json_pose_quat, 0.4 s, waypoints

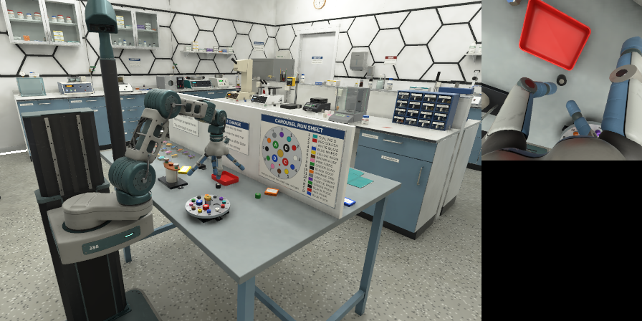R 55 541 926, 0 0 -100, 93 -36 0, 32, tips 0 -26 157, 124 0 139, 0 25 157, -124 0 138. Base. Camera 1041 -138 1407, -73 60 -33, 64 77 2
{"arm": {"position": [0.055, 0.541, 0.926], "rotation": [0.001, 0.824, 0.567, 0.000], "gripper": 0.032, "thumb": [0.000, -0.026, 0.157], "index": [0.124, 0.000, 0.139], "middle": [0.000, 0.025, 0.157], "ring": [-0.124, 0.000, 0.138]}, "base": [0.000, 0.000, 0.000]}

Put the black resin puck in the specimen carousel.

{"arm": {"position": [0.051, 0.552, 0.872], "rotation": [0.000, 0.824, 0.567, 0.001], "gripper": 0.035, "thumb": [0.000, -0.027, 0.157], "index": [0.123, 0.000, 0.138], "middle": [0.000, 0.027, 0.157]}}
